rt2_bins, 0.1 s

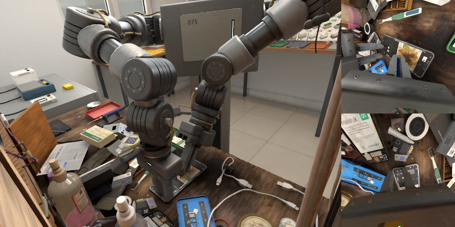R 596 -139 26, 0 0 -100, -63 -78 0, 26. L 520 -94 34, 47 -39 -79, -62 50 -61, 8. Base. Camera 936 -35 425, -87 -16 -47, -12 99 -11

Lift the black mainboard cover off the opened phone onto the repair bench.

0 127 128 129 128 128 128 103 128 128 128 128 128 128 255 128 128 128
